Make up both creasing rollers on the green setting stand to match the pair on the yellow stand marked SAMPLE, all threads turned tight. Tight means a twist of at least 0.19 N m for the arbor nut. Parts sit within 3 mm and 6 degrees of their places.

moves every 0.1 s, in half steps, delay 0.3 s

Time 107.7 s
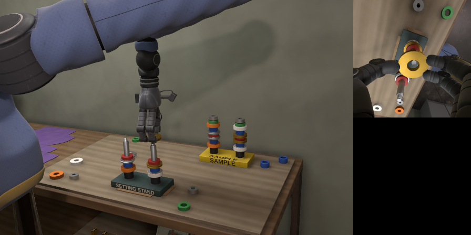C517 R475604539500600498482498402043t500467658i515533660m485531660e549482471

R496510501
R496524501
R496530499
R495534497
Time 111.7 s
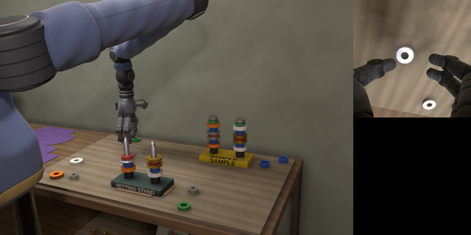C517 R443632613499600497482497402058t500459666i515540667m485540667e506497541

hold
hold
R498522500
R498546502
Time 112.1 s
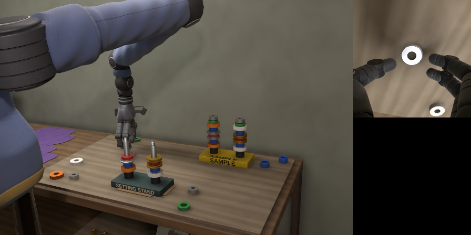C517 R442636616499600498482498402058t500459666i515540667m485540667e505500543

R500552500
R500540500t500502497i500497496m500497496e495526507
R498528498t500502499i500498500m500498500
R495520497t500505498i500497500m500497500
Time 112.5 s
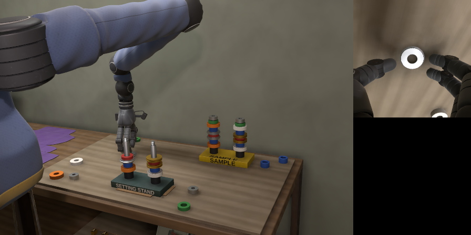C517 R442644616499600498482498402058t500459666i515540667m485540667e504506544

R495518495t500501500i500499500m500499500
R497520495500500500500t500503501i500497498m500497498
R497520495t500509499i500493497m500493497
Rt500516497i500488496m500488496
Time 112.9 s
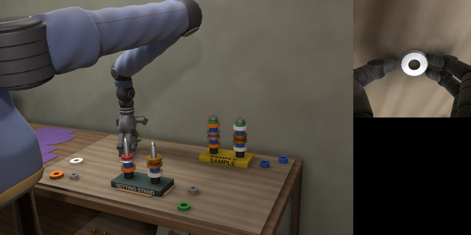C517 R442647617500600499482499402054t500461663i515537666m485537666e503507544

R496520493t500516497i500489497m500489497
Rt500514497i500491496m500492496
R496518489t500514496m500492496
R496518489i500492496m500492496
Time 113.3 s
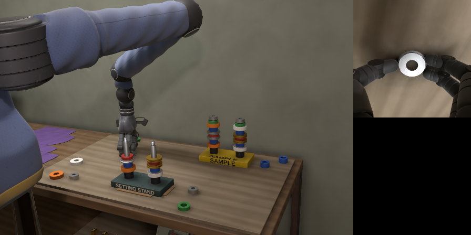C517 R442648618500600501482501402045t500464661i515532663m485531663e504508544

Rt500518492i500488494m500489494
hold
hold
hold
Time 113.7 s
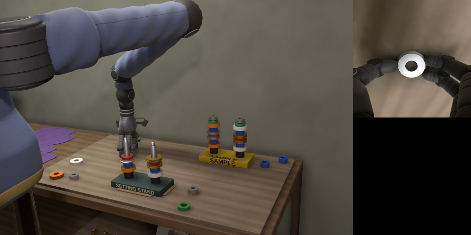C517 R442649617500600500482500402044t500464659i515530660m485530661e504508545

R496502491
R496490491
R497476495
R497458495
